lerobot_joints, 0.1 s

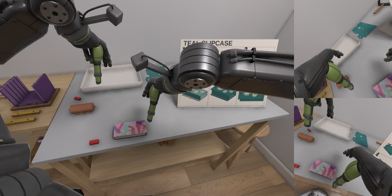R joints 110 14 -87 111 81 -64 83, 367 129 926, -18 27 -94, 89 46 -4, 96, tips 15 -12 123, 21 106 124, 4 106 125, -13 107 122, -28 104 102. L joints 126 67 -84 121 87 -106 70, 390 303 1008, -1 0 -100, -93 -36 1, 96, tips 15 12 123, 24 -105 124, 6 -106 125, -10 -40 66, -21 -39 60. Torso joints 230. Base. Head 21 41. Camera 100 32 1207, 70 26 -66, 35 -94 0
{"right_j1.pos": 110.3, "right_j2.pos": 14.5, "right_j3.pos": -86.6, "right_j4.pos": 110.8, "right_j5.pos": 81.5, "right_j6.pos": -64.4, "right_j7.pos": 83.4, "right_grip.pos": 100, "right_thumb_x.pos": 14.9, "right_thumb_y.pos": -12.0, "right_thumb_z.pos": 123.1, "right_index_x.pos": 21.1, "right_index_y.pos": 105.7, "right_index_z.pos": 124.2, "right_middle_x.pos": 3.9, "right_middle_y.pos": 106.3, "right_middle_z.pos": 125.3, "right_ring_x.pos": -12.5, "right_ring_y.pos": 106.7, "right_ring_z.pos": 121.6, "right_little_x.pos": -28.2, "right_little_y.pos": 104.4, "right_little_z.pos": 102.2, "left_j1.pos": 125.6, "left_j2.pos": 66.8, "left_j3.pos": -83.6, "left_j4.pos": 121.4, "left_j5.pos": 86.5, "left_j6.pos": -106.4, "left_j7.pos": 70.3, "left_grip.pos": 100, "left_thumb_x.pos": 15.1, "left_thumb_y.pos": 12.3, "left_thumb_z.pos": 123.0, "left_index_x.pos": 23.9, "left_index_y.pos": -105.4, "left_index_z.pos": 124.3, "left_middle_x.pos": 5.9, "left_middle_y.pos": -106.2, "left_middle_z.pos": 125.3, "left_ring_x.pos": -10.2, "left_ring_y.pos": -39.6, "left_ring_z.pos": 66.0, "left_little_x.pos": -21.4, "left_little_y.pos": -39.2, "left_little_z.pos": 59.7, "t1.pos": 230.4, "forward.pos": 0.0, "left.pos": 0.0, "turn_left.pos": 0.0, "pan.pos": 20.7, "tilt.pos": 41.3}

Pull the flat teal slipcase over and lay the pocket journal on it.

{"right_j1.pos": 114.0, "right_j2.pos": 9.1, "right_j3.pos": -90.4, "right_j4.pos": 111.3, "right_j5.pos": 79.6, "right_j6.pos": -63.3, "right_j7.pos": 87.4, "right_grip.pos": 100, "right_thumb_x.pos": 14.9, "right_thumb_y.pos": -12.0, "right_thumb_z.pos": 123.1, "right_index_x.pos": 21.1, "right_index_y.pos": 105.6, "right_index_z.pos": 124.3, "right_middle_x.pos": 3.9, "right_middle_y.pos": 106.3, "right_middle_z.pos": 125.3, "right_ring_x.pos": -12.6, "right_ring_y.pos": 106.7, "right_ring_z.pos": 121.6, "right_little_x.pos": -28.2, "right_little_y.pos": 104.3, "right_little_z.pos": 102.2, "left_j1.pos": 125.6, "left_j2.pos": 66.7, "left_j3.pos": -83.6, "left_j4.pos": 121.4, "left_j5.pos": 86.5, "left_j6.pos": -106.4, "left_j7.pos": 70.4, "left_grip.pos": 100, "left_thumb_x.pos": 15.0, "left_thumb_y.pos": 12.0, "left_thumb_z.pos": 123.1, "left_index_x.pos": 23.6, "left_index_y.pos": -105.5, "left_index_z.pos": 124.3, "left_middle_x.pos": 5.5, "left_middle_y.pos": -106.2, "left_middle_z.pos": 125.3, "left_ring_x.pos": -10.2, "left_ring_y.pos": -39.7, "left_ring_z.pos": 65.8, "left_little_x.pos": -21.1, "left_little_y.pos": -39.3, "left_little_z.pos": 59.6, "t1.pos": 230.5, "forward.pos": 0.0, "left.pos": 0.0, "turn_left.pos": 0.0, "pan.pos": 20.5, "tilt.pos": 41.3}
